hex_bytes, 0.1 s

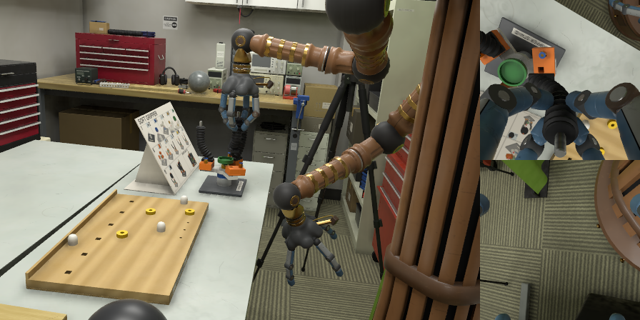R 290 691 1278, 42 85 30, -66 52 -54, 195, tips 0 -110 179, 109 0 179, 0 109 179, -109 0 179. L 14 304 1470, 0 100 0, 91 0 -41, 27, tips 0 23 178, 24 0 178, 0 -23 178, -23 0 178. Base. Camera 1311, 2 28 96, 100 -7 0

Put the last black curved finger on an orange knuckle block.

80080080080080080000080080080080080080080080080080080080080C7FE859800800800F0A800800800800800800800800800800800800800800800
